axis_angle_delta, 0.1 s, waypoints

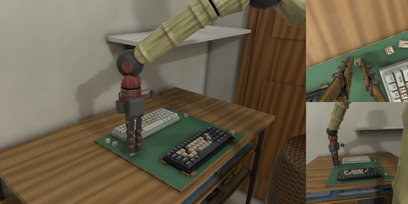R 475 491 49, -1 -1 -100, 99 -14 -1, 22. Camera -173 912 512, 73 -57 -37, -61 -79 2

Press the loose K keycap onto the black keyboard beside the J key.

position: 0.2 0.3 0.0; rotation: 0.28 -0.39 0.87 1.9
